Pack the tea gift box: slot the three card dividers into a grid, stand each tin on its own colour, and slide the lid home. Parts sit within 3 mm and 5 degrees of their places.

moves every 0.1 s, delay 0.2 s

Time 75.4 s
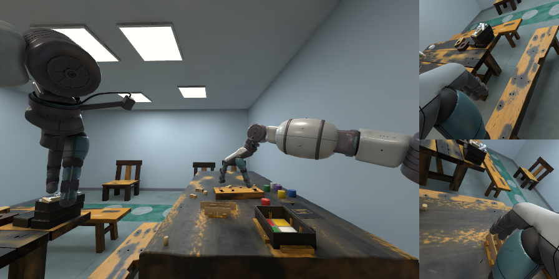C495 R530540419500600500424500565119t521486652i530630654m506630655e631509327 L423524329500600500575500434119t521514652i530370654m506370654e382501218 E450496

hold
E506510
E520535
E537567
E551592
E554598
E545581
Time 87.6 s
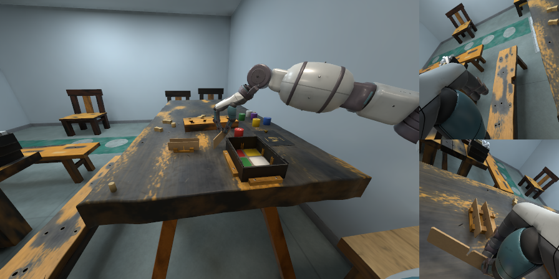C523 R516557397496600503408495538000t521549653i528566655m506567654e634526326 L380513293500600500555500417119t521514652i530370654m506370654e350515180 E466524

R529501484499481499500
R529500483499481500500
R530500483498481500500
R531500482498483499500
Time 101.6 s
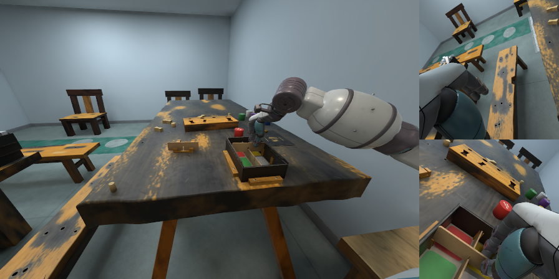C523 R550570392500600505483495598000t522548652i530565654m505565654e651555310 L380513293500600500555500417119t521514652i530370654m506370654e350515180 E466524

R499512500e502499497
R499511499e501502498
R500508500
R500507500
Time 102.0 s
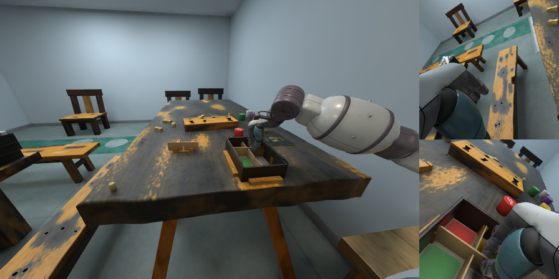C523 R550576392500600505483495598000t522548652i530565654m505565654e652557309 L380513293500600500555500417119t521514652i530370654m506370654e350515180 E466524

hold
hold
Rt501521492i499487494
Rt501516495i499490496m501494498
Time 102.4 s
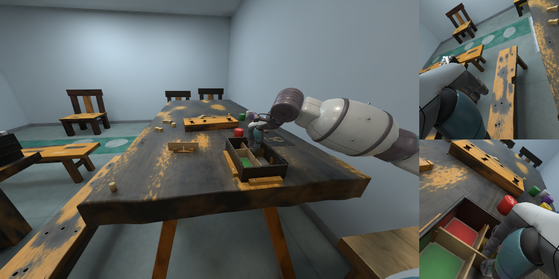C523 R550577392500600505483495598000t522548652i530565654m505565654e652558309 L380513293500600500555500417119t521514652i530370654m506370654e350515180 E466524

R500501499t500505498i500497499m500498499
R500498499500500500500t500499500i500501500m500501500
R500497500
R500495500i500501500m500501500
R500489500t500499500
R499482500t500497500i500503500m500503500
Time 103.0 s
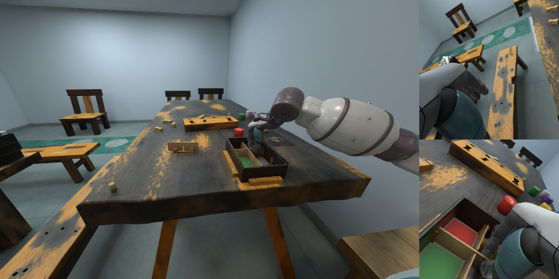C523 R550576392500600505482495598001t522546653i530567654m505566655e652557309 L380513293500600500555500417119t521514652i530370654m506370654e350515180 E466524

R498471500t500493500i500508500m500509500
R495464501t500490500i500511500m500512500
R479467505t500493501
R461478508500501500500t500497501
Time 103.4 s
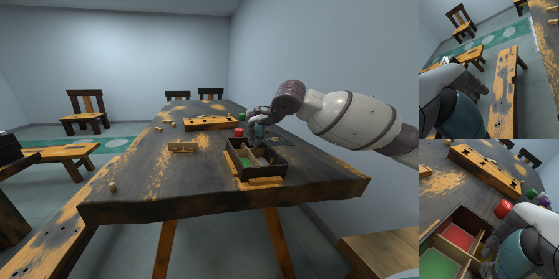C523 R550569391500600505482495598008t522542653i530571654m505570655e651554310 L380513293500600500555500417119t521514652i530370654m506370654e350515180 E466524

R449489510500502500500
R446496510500503500500t500501500m501501500
R446499511500503500500e461449527
R447500510500504501500e457454526
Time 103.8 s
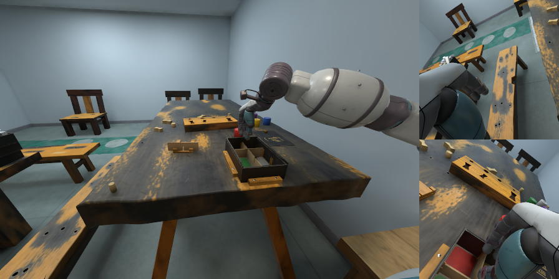C523 R536559394500600505484495599023t522536654i530579654m505579655e643534319 L380513293500600500555500417119t521514652i530370654m506370654e350515180 E466524

R447501510500505501500e455457524
R447500511501505501500e452460522
R446500511501504501500e449465521
R446500510501503501500e448471520
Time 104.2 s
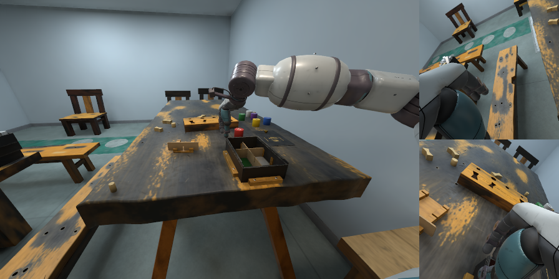C523 R514559399500600504490496599023t522536654i530579654m506580655e626513329 L380513293500600500555500417119t521514652i530370654m506370654e350515180 E466524

R447501510500502500500
R449504510500502500500
R455511509
R464519507
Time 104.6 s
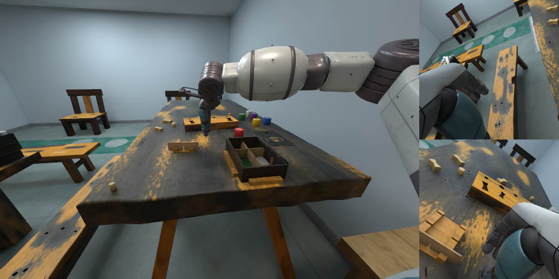C523 R492559403501600504495496600023t522536654i530579654m506580655e604500338 L380513293500600500555500417119t521514652i530370654m506370654e350515180 E466524

R479522505
R491519502
R499511501
R501504500
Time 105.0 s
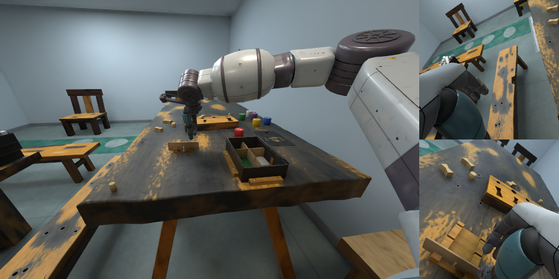C523 R477564406501600504496496600023t522536654i530579654m506580655e588497343 L380513293500600500555500417119t521514652i530370654m506370654e351515180 E466524

hold
hold
hold
R499501499
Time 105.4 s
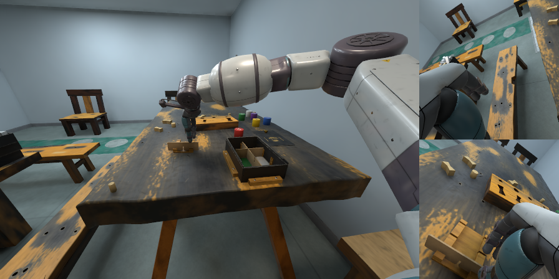C523 R476569406500600504496496600023t522536654i530579654m506580655e587498344 L380513293500600500555500417119t521514652i530370654m506370654e350515180 E466524

R497503498
R496504498
R496504498500501500500
R496505499
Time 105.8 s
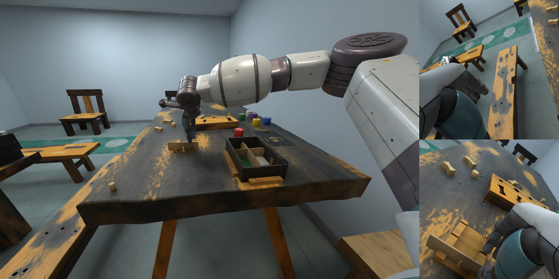C523 R475569406500600504496496600023t522536654i530579654m506580655e587498344 L380513293500600500555500417119t521514652i530370654m506370654e350515180 E466524

R497506499
R498506500
R499505500500501500500
R500506500
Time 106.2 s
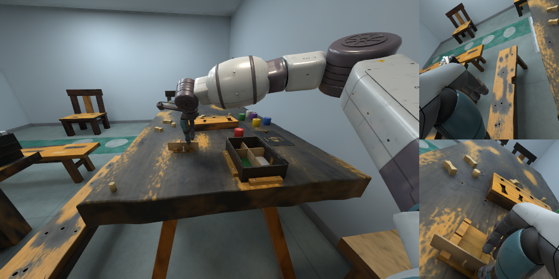C523 R474571405500600504497496600023t522536654i530579654m506580655e585498344 L380513293500600500555500417119t521514652i530370654m506370654e350515180 E466524

R500506499
R500506500
R500506500
R500506500500501500500
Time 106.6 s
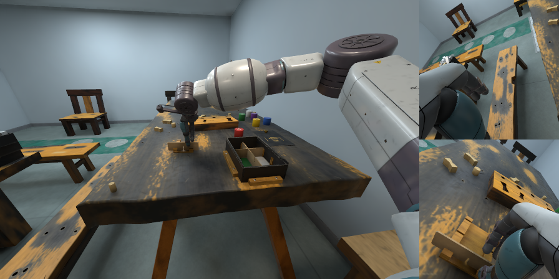C523 R474574405500600504498496600023t522536654i530579654m506580655e585498345 L380513293500600500555500417119t521514652i530370654m506370654e350515180 E466524

hold
hold
hold
Rt500504500i499498501m500496500
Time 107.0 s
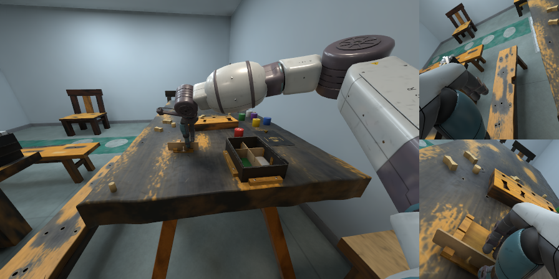C523 R474576405500600504498496600023t522536654i530579654m506580655e584499345 L380513293500600500555500417119t521514652i530370654m506370654e350515180 E466524

Rt500506500i499497501m500495500
Rt500506500i500495500m500495500
Rt500505500i500493500m500494500
Rt500505500i500493500m500495500
Rt500505500i500494500m500494500
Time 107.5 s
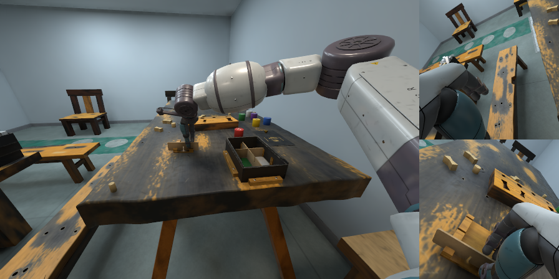C523 R474576405500600504498496600014t522542654i530576655m506575655e584499345 L380513293500600500555500417119t521514652i530370654m506370654e350515180 E466524

Rt500505500i500493500m500494500
Rt500505500m500494500
R500498500t500504498i500496498m500499499e502503501
R500493499t501513495i500492496m500497497
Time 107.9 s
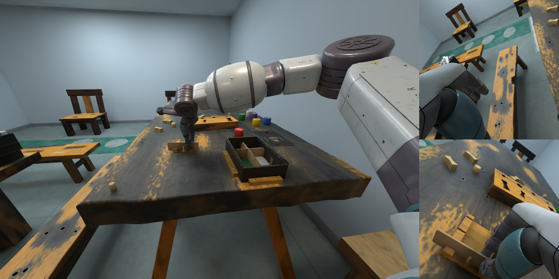C523 R474576405500600504498496600001t522547654i530568656m506568655e584499345 L380513293500600500555500417119t521514652i530370654m506370654e350515180 E466524

R500487500t502522491i499487494m500494496
R499479500t502523491i499485494m500493496
R501472499m500492496
R505462497
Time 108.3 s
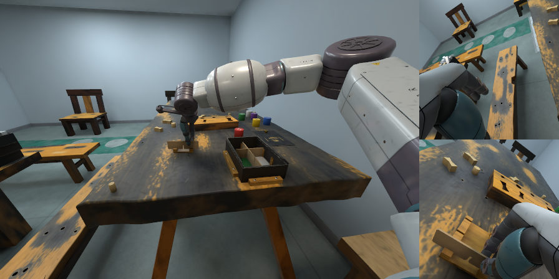C523 R474573405500600504498496600000t522549653i530567655m506568654e585499345 L380513293500600500555500417119t521514652i530370654m506370654e350515180 E466524

R516463494m501493497
R532473487
R547487481500499500500e551511485
R553496479500498500500e556519484
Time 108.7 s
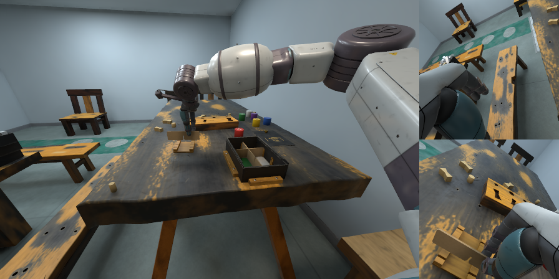C523 R476559404500600504498496600000t522549653i530567655m505567654e588494342 L380513293500600500555500417119t521514652i530370654m506370654e351515180 E466524

R553500479499498500500e556525483
R552501478499497500500
R551501478499497499500
R552501478500497499500
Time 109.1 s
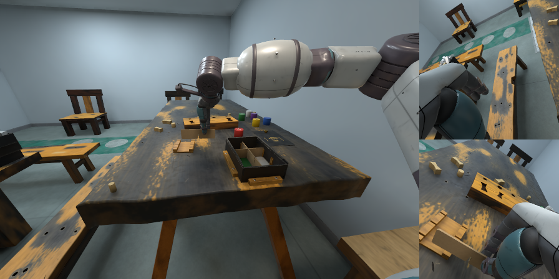C523 R496556396499600505496495600000t522549653i530567655m506567654e610501335 L380513293500600500555500416119t521514652i530370654m506370654e350515180 E466524

R552501478499497499500
R553501478499497499500
R553501478499497499500
R552502478499497499500
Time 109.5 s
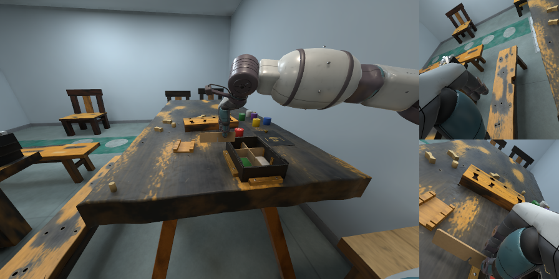C523 R518556386499600505492495600000t522549653i530567655m506567654e632516325 L380513293500600500555500417119t521514652i530370654m506370654e350515180 E466524

R550501479
R547501481
R540501484
R530501488
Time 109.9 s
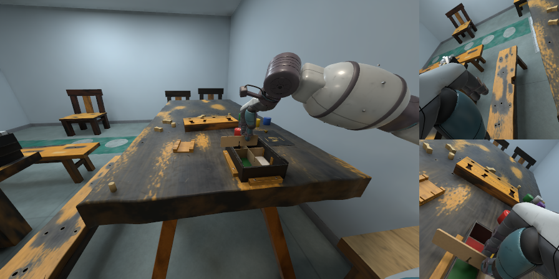C523 R539556377499600505488495599000t522549653i530567655m506567654e647541315 L380513293500600500555500417119t521514652i530370654m506370654e350515180 E466524

R519501492499500499500e506519490
Re503508496
R502500499
hold
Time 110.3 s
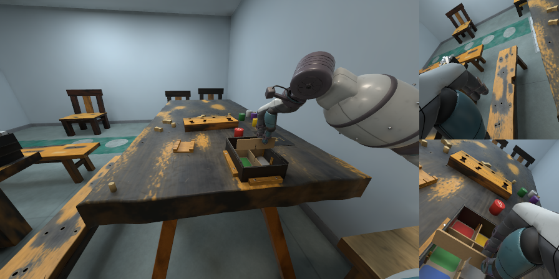C523 R552556372499600505488495599000t522549653i530567655m506567654e652558309 L380513293500600500555500417119t521514652i530370654m506370654e350515180 E466524

hold
R500504500501500499500
R500507500501501499500
R499509500501501500500
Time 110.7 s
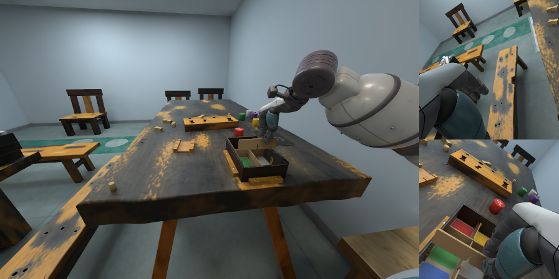C523 R553556371500600504488496599000t522549653i530567655m506567654e652558309 L380513293500600500555500417119t521514652i530370654m506370654e350515180 E466524

R499509500
R500512500
R500515500
R500517500e504509493
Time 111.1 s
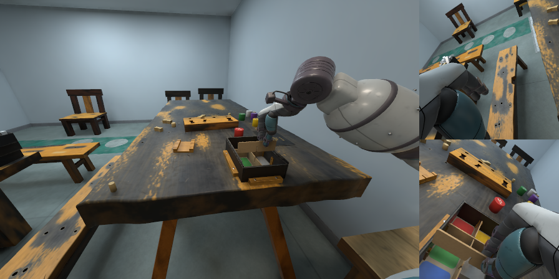C523 R553559372500600506488494599000t522549653i530567655m506567654e652560308 L380513293500600500555500417119t521514652i530370654m506370654e350515180 E466524

R500518500
R500518499
R500518499
R500518500
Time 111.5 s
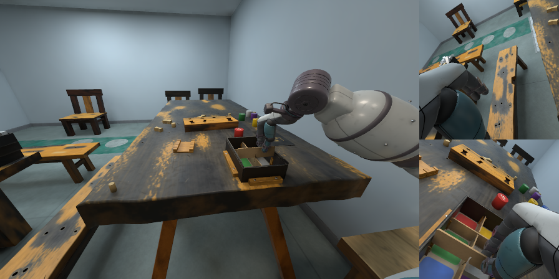C523 R553566372500600506488494599000t522549653i530567655m506567654e653565306 L380513293500600500555500417119t521514652i530370654m506370654e350515180 E466524

R500518500
R499515500
R499512500
R499510500
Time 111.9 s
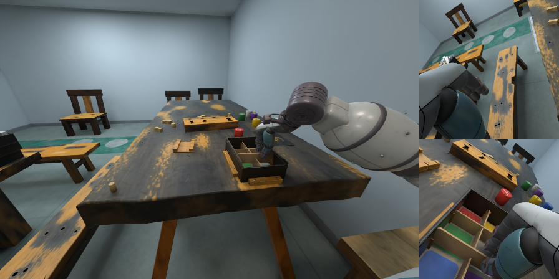C523 R553573372500600506489494599000t521549653i530567655m506568655e653569304 L380513293500600500555500417119t521514652i530370654m506370654e350515180 E466524

R500509500
R500507500
hold
R500503500
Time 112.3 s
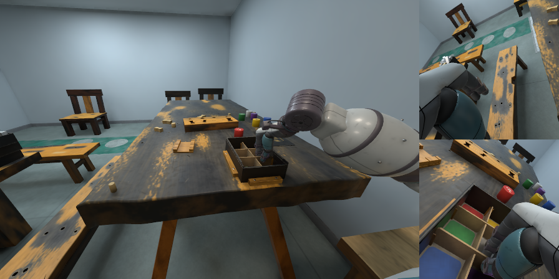C523 R553577372500600506489494599000t521549653i530567655m506568654e654571302 L380513293500600500555500417119t521514652i530370654m506370654e350515180 E466524

Rt503521492i499484493
R500502500t502516494i499488495m500494497
R500500500t501506498i500496498m500498499
R500498500500500500500t500499500i501500500m500501500
R500497499i501501500
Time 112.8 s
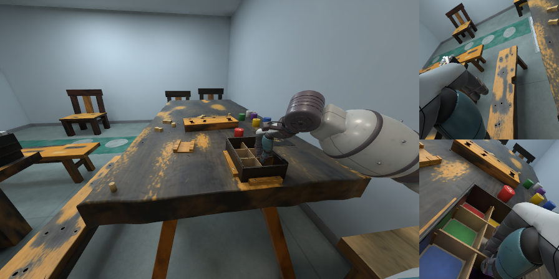C523 R553577372500600506488494599000t521549653i529567655m506568654e654571302 L380513293500600500555500417119t521514652i530370654m506370654e350515180 E466524

R500496499m500501500
R500491500t500499500i500501500m500501500
R500485500t500497500i500502500m500503500
R500478500t500493500i500508500m500507500
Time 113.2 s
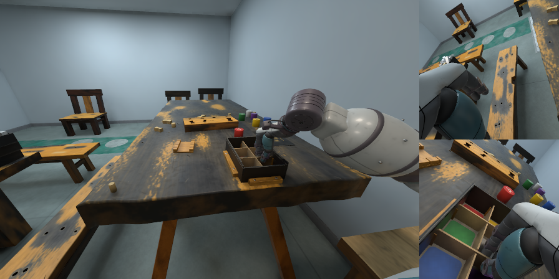C523 R553576371500600506488494599002t521547653i530569655m506570655e654571303 L380513293500600500555500417119t521514652i530370654m506370654e350515180 E466524

R500474500t500490500i500510500m500509500
R500476500
R499482500
R500490501
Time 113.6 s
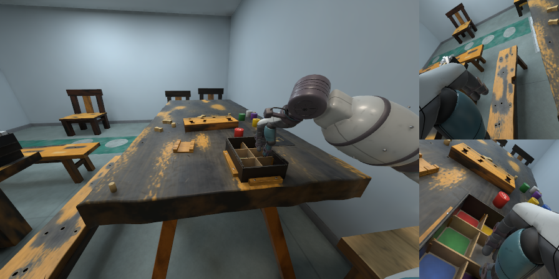C523 R553567371500600506488494599018t521539653i530577655m506578655e653567305 L380513293500600500555500417119t521514652i530370654m506370654e350515180 E466524

hold
R500500500
hold
hold
Rt500495502i499508502m500496497
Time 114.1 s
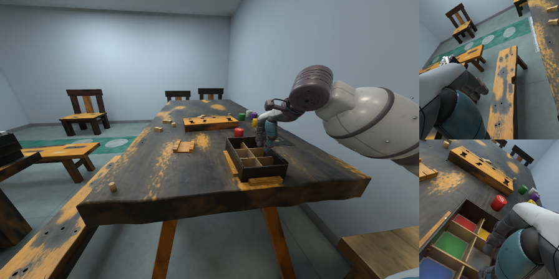C523 R553563372500600506488494599023t521536653i530579655m506579655e652563307 L380513293500600500555500417119t521514652i530370654m506370654e350515180 E466524

Rt500480503i497524503m501482482
Rt500465501i494537500m502478462
Rt501462498i493535496m502482451
Rt501470496i495525495m502494461
Rt500483497m501500481
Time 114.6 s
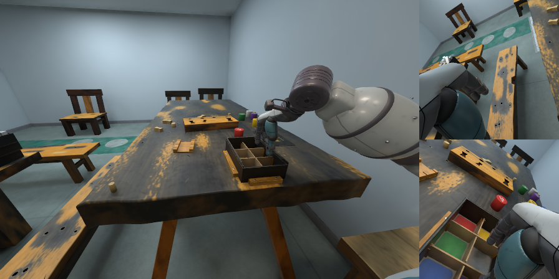C523 R552563371500600506488494599054t521510656i525611657m507557623e652563307 L380513293500600500555500417119t521514652i530370654m506370654e350515180 E466524

Rm500500492
hold
hold
R499496507t500506501i500499500
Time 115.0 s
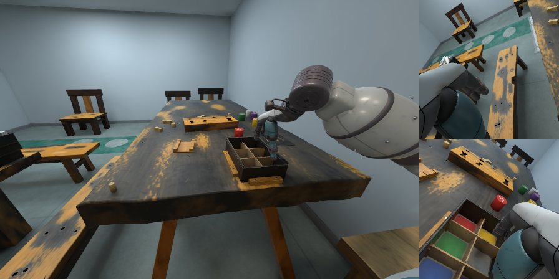C523 R552563371500600506488494599085t521487652i522629653m508555594e652563307 L380513293500600500555500417119t521514652i530370654m506370654e350515180 E466524

R499493515500501500500t500509501i500495501
R498493528500504500500t500511501i500493502
R496495539500507500500t500510500i500491501
R495497548499511500500t500510500i500490501
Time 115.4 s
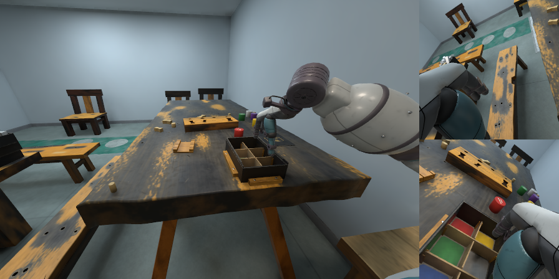C523 R552561376500600506490494599076t522494653i522626654m508554593e652560308 L380513293500600500555500417119t521514652i530370654m506370654e350515180 E466524

R495499553499514501500t500511500i500490500
R496500556499517501500t500507500i500490500
R496500556500518501500t500507500i500490500e475451522
R496500555500518500500i500496500e471455523
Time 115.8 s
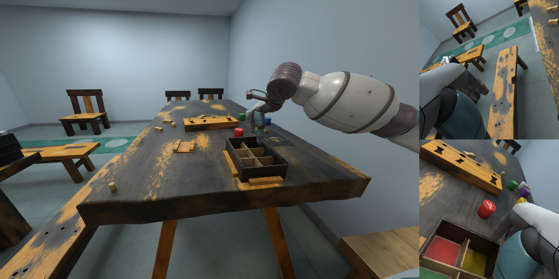C523 R550560395501600503506497600056t522507653i522613655m508554593e648544315 L380513293500600500555500417119t521514652i530370654m506370654e350515180 E466524

R495501555500518500500i500496500
R495500556500518501500t500502500
R495499556500517501500t500510500i500489500m500500497
R496500556500516500500t500501500i500499500m500501500
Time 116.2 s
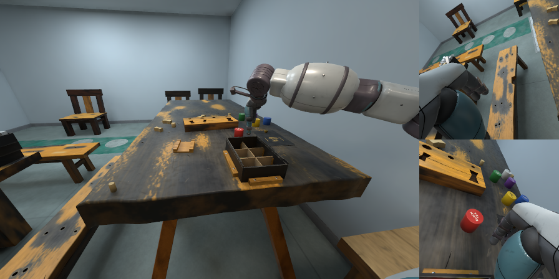C523 R549560418501600501532499595047t522512653i522605655m508554593e636524324 L380513293500600500555500417119t521514652i530370654m506370654e350515180 E466524

R496502555501514500500m500500501
R496508550501509500500
R497514542501504500500i499501500
R499518527e483505512 L501500500
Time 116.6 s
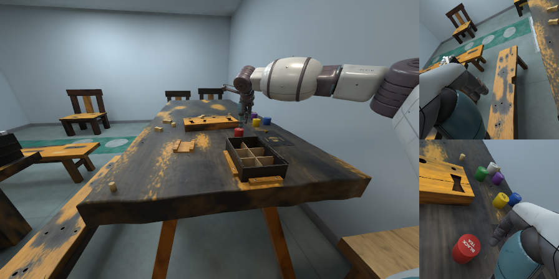C523 R547561441500600499551501586044t522514653i522602655m508554592e617510334 L380513293500600500555500417119t521514652i530370654m506370654e350515180 E466524

R500518513502501500500
R501511504
hold
R500500500
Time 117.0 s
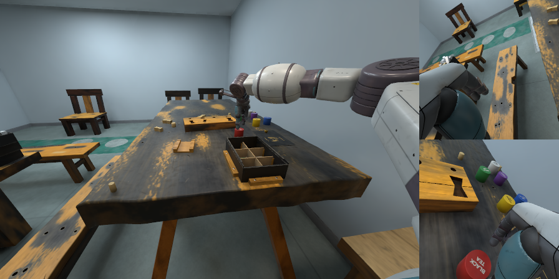C523 R546567451500600499553501585044t522514653i521603655m508554593e608510340 L380513293500600500555500417119t521514652i530370654m506370654e350515180 E466524

hold
hold
hold
R500501499
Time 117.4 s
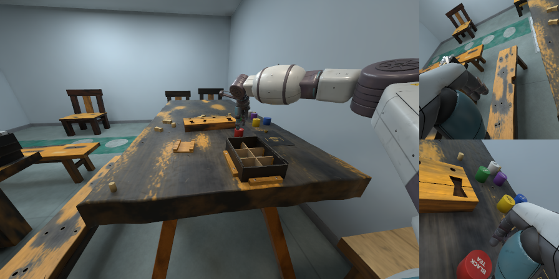C523 R546568451500600500553500585044t522514653i521603655m508554593e608510340 L380513293500600500555500417119t521514652i530370654m506370654e350515180 E466524

R499503499
R498505499
R498506500
R499506500
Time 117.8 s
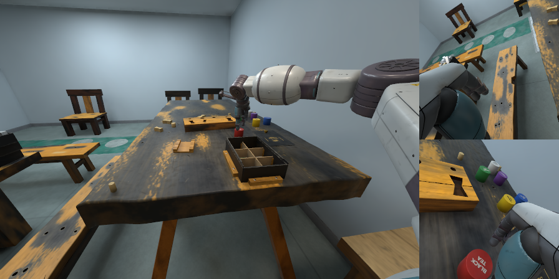C523 R546569451500600500553500585044t522514653i521603655m508554593e608510340 L380513293500600500555500417119t521514652i530370654m506370654e350515180 E466524

R500506500
R500506500
R500506500
R500506500
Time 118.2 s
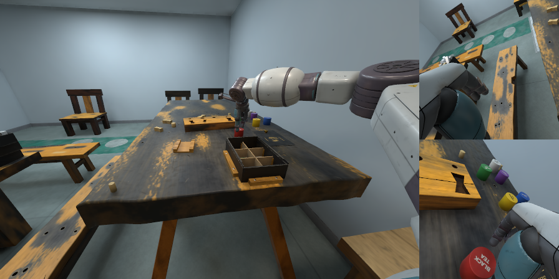C523 R545571451500600500553500585044t522514653i521603655m508554593e608511340 L380513293500600500555500417119t521514652i530370654m506370654e350515180 E466524

R500506500
hold
hold
hold
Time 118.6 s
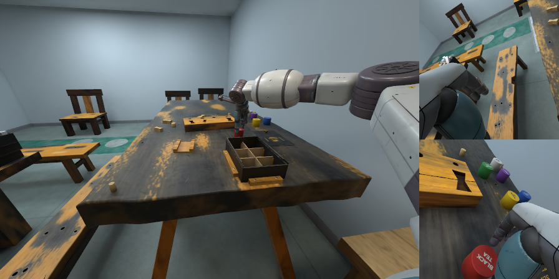C523 R545574451500600500553500585044t522514653i521603655m508554593e608512341 L380513293500600500555500417119t521514652i530370654m506370654e350515180 E466524

Rt499502500i500499500
Rt499506500i500495500
Rt500509500i500492500
Rt500511500i501490500
Rt500509500
Rt500501500i500497500m500500499
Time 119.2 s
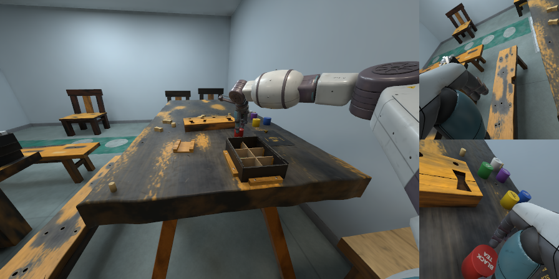C523 R545574451500600500553500585037t521519653i521598655m508554593e608512341 L380513293500600500555500417119t521514652i530370654m506370654e350515180 E466524

Rt501504499i501493499m500500497
Rt501507498i501489498m500499496
R500499500t501508499m500500496
R500495499t500511499i501489499m500500496
R500488499m501500496
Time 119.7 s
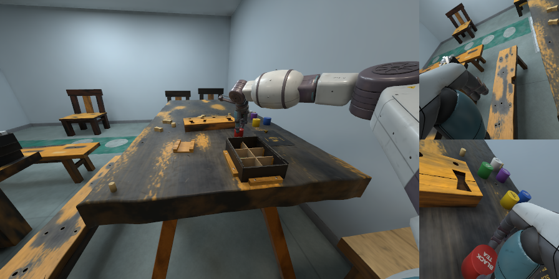C523 R545574451500600500553500585031t522522653i522593655m508554590e608512341 L380513293500600500555500417119t521514652i530370654m506370654e350515180 E466524

R500480499m501500496
R499471498m500500496
R498461493
R496456484500501500500m500500496
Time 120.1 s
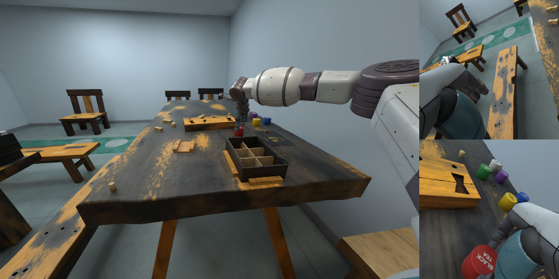C523 R546569450500600500553500585030t521523653i521593655m509554585e608510340 L380513293500600500555500417119t521514652i530370654m506370654e350515180 E466524

R492462469500502500500
R489474456500503500500e515495489
R488487448499504500500m500502499
R488495445499504500500
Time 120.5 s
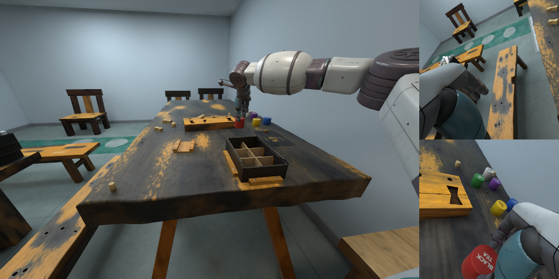C523 R544553444500600501554500584030t521523653i521593655m509554580e610505337 L380513293500600500555500417119t521514652i530370654m506370654e350515180 E466524

R487500444499504500500
R487501444498504500500
R487504444498503500500
R487509448
